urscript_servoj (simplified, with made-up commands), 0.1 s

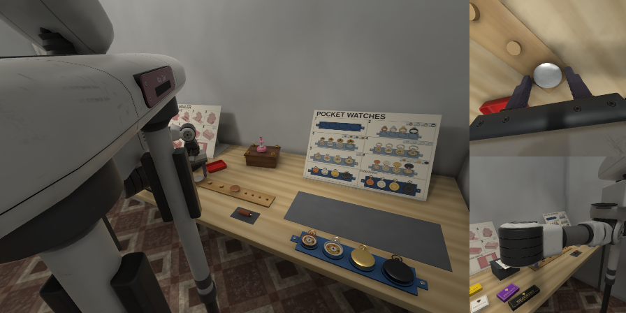R joints -48 96 95 132 89 82 76, 580 -109 29, 0 0 -100, -35 94 0, 59. Torso joints 584. Base. Camera -292 -298 548, 89 1 -45, -5 -99 -11
servoj([-0.8369, 1.6743, 1.6547, 2.3040, 1.5476, 1.4382, 1.3217])
rq_move(117)
set_torso([0.584])
set_base([0.000, 0.000, 0.0000])

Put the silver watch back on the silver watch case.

servoj([-0.8366, 1.6740, 1.6554, 2.3041, 1.5487, 1.4378, 1.3213])
rq_move(150)
set_base([0.000, 0.000, -0.0002])
